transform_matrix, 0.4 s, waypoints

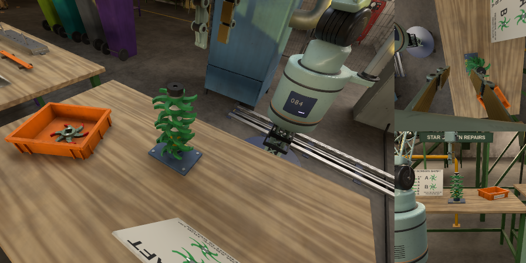R 641 -282 1191, 0 0 -100, 97 -26 0, 70. Base. Camera 1098 -48 1320, -65 -36 -68, -54 84 8
matrix: 0.256 0.967 0.000 0.641 0.967 -0.256 -0.001 -0.282 -0.001 0.001 -1.000 1.191; gripper: 0.070
base: 0.000 0.000 0.000

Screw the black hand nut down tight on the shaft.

done
